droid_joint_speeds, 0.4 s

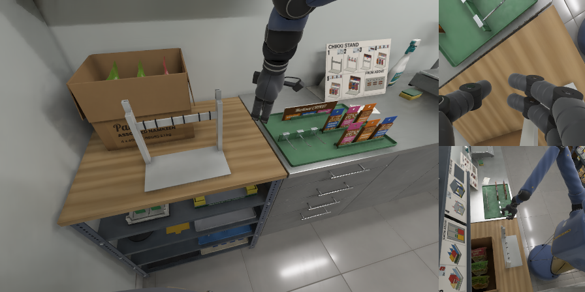R joints 139 14 -123 118 -51 19 18, 670 46 196, 23 5 -97, -97 11 -23, 22, tips 0 -40 177, 15 4 174, -15 4 174. Torso joints 643. Base. Camera 134 22 552, 68 22 -70, 31 -95 0

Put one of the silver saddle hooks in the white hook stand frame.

[-0.15, 0.24, -0.18, -0.02, 0.09, -0.23, -0.98, 0.86, 0.000, 0.000, 0.000, 0.000, 0.000, 0.000, 0.000, 0.000, 0.000, -0.001, 0.000, 0.000, 0.000]
